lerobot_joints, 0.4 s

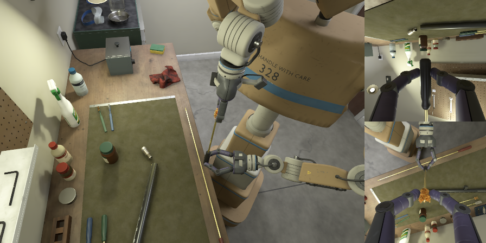R joints 141 7 -115 89 -72 51 146, 371 -118 459, 1 2 -100, 92 40 1, 15, tips 0 -17 146, 0 15 146. L joints 56 14 -120 89 31 -14 -30, 371 -106 165, 41 -88 -25, 91 42 0, 13, tips 0 16 145, 0 -14 146. Torso joints 720. Camera 744 -20 918, -51 -29 -81, -55 83 5
{"right_j1.pos": 141.5, "right_j2.pos": 6.7, "right_j3.pos": -115.0, "right_j4.pos": 88.9, "right_j5.pos": -72.3, "right_j6.pos": 51.0, "right_j7.pos": 146.1, "right_grip.pos": 12, "right_thumb_x.pos": 0.0, "right_thumb_y.pos": -16.5, "right_thumb_z.pos": 145.6, "right_index_x.pos": 0.0, "right_index_y.pos": 14.7, "right_index_z.pos": 146.3, "left_j1.pos": 56.4, "left_j2.pos": 14.1, "left_j3.pos": -120.1, "left_j4.pos": 89.4, "left_j5.pos": 30.9, "left_j6.pos": -14.0, "left_j7.pos": -30.3, "left_grip.pos": 10, "left_thumb_x.pos": 0.0, "left_thumb_y.pos": 15.5, "left_thumb_z.pos": 144.9, "left_index_x.pos": 0.0, "left_index_y.pos": -14.3, "left_index_z.pos": 146.0, "t1.pos": 719.7}

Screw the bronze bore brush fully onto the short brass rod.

{"right_j1.pos": 140.9, "right_j2.pos": 7.0, "right_j3.pos": -113.9, "right_j4.pos": 88.8, "right_j5.pos": -73.8, "right_j6.pos": 50.3, "right_j7.pos": 151.0, "right_grip.pos": 0, "right_thumb_x.pos": 0.0, "right_thumb_y.pos": -12.5, "right_thumb_z.pos": 144.6, "right_index_x.pos": 0.0, "right_index_y.pos": 8.7, "right_index_z.pos": 144.3, "left_j1.pos": 56.3, "left_j2.pos": 14.1, "left_j3.pos": -120.1, "left_j4.pos": 89.3, "left_j5.pos": 30.9, "left_j6.pos": -14.0, "left_j7.pos": -30.4, "left_grip.pos": 0, "left_thumb_x.pos": 0.0, "left_thumb_y.pos": -10.2, "left_thumb_z.pos": 131.0, "left_index_x.pos": 0.0, "left_index_y.pos": 25.7, "left_index_z.pos": 120.1, "t1.pos": 719.8}
